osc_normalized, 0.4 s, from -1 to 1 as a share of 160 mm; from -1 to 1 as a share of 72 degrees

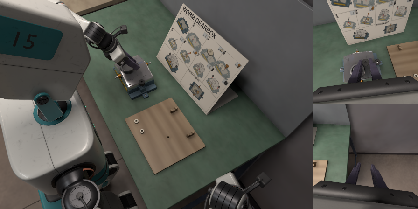R 452 -432 166, 46 -6 -89, -14 -99 -1, 40. L 411 247 134, 50 -3 -87, -4 -100 1, 26. Base. Camera 161 -445 936, 25 48 -84, 88 -48 -2

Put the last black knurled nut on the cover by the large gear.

[0.000, 0.000, 0.000, 0.000, 0.000, 0.000, 0.38, -0.009, 0.604, -0.029, 0.000, 0.001, 0.146, 1.00, 0.000, 0.000, 0.000]
